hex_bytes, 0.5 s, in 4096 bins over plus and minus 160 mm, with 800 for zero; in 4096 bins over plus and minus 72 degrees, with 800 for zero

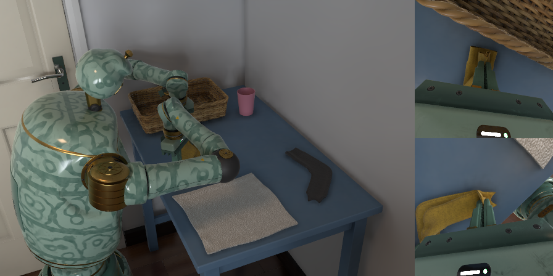R -142 871 1262, 1 100 0, -39 0 -92, 3. L -151 872 1506, -6 100 8, 84 1 54, 3. Base. Camera 1707, -2 52 85, 100 5 0

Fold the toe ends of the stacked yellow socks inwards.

7C382686C8027F9800BA68137CC86B800800800BA6800800800
